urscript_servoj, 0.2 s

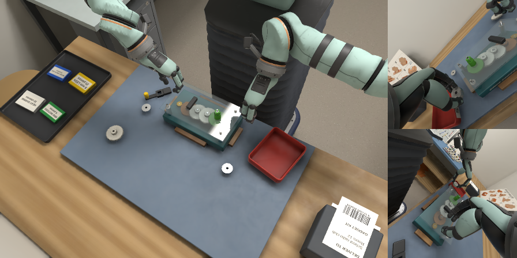R joints 67 58 -75 112 109 -53 -17, 392 -85 951, -1 0 -100, 0 100 0, 22, tips 13 23 104, 17 57 105, 3 57 105. L joints 47 50 -71 138 60 -120 134, 347 131 922, 0 0 -100, -100 -6 0, 21, tips 13 -23 104, 18 -57 106, 3 -56 105. Torso joints 312. Base. Camera 734 285 1558, -37 -34 -86, -55 83 -10
servoj([1.1648, 1.0078, -1.3090, 1.9512, 1.9030, -0.9226, -0.2896]) # right
rq_move(187) # right
set_thumb([0.013, 0.023, 0.104]) # right
set_index([0.017, 0.057, 0.105]) # right
set_middle([0.003, 0.057, 0.105]) # right
servoj([0.8273, 0.8739, -1.2425, 2.4069, 1.0385, -2.0873, 2.3408]) # left
rq_move(189) # left
set_thumb([0.013, -0.023, 0.104]) # left
set_index([0.018, -0.057, 0.106]) # left
set_middle([0.003, -0.056, 0.105]) # left
set_torso([0.312])
set_base([0.000, 0.000, 0.0000])

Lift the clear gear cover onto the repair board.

servoj([1.1895, 0.8854, -1.3386, 1.9069, 1.8005, -0.9004, -0.1846]) # right
rq_move(183) # right
set_thumb([0.013, 0.022, 0.105]) # right
set_index([0.018, 0.056, 0.105]) # right
servoj([0.7686, 0.9752, -1.3071, 2.3760, 0.7844, -1.7507, 2.0680]) # left
rq_move(237) # left
set_thumb([0.014, -0.038, 0.100]) # left
set_index([0.017, -0.045, 0.103]) # left
set_middle([0.004, -0.053, 0.104]) # left
set_base([0.000, 0.000, 0.0004])
